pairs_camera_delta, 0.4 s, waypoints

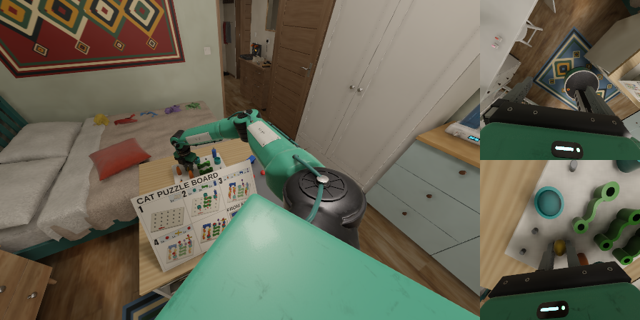R -289 52 912, -1 73 68, 94 25 -25, 23. L -645 312 25, 0 73 68, 57 -56 60, 110. Base. Head -55 43. Camera 693, 0 -73 -68

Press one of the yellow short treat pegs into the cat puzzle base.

R: position x=+0 y=-1 z=-2 grip=+12 | L: position x=+1 y=+0 z=-1 rotation rx=+0.1 ry=-0.1 rz=+0.1 | base forward=+0 left=+0 turn_left=+0.0
